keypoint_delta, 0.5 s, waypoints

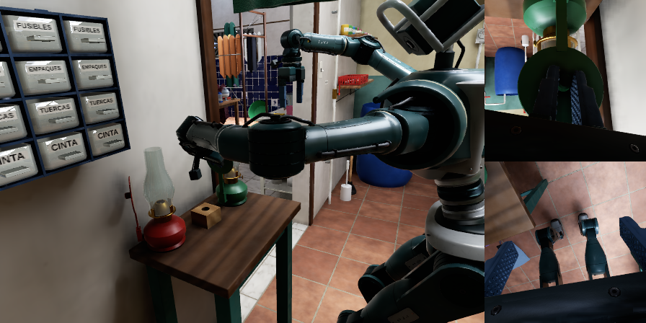R 171 142 1071, 0 100 0, 61 0 79, 110. L -93 283 844, 16 64 75, -89 -24 39, 15. Base. Camera 459, -2 32 95, 100 5 0

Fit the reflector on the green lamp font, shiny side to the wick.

R500500500 L499493515511516483486508494 B500500500
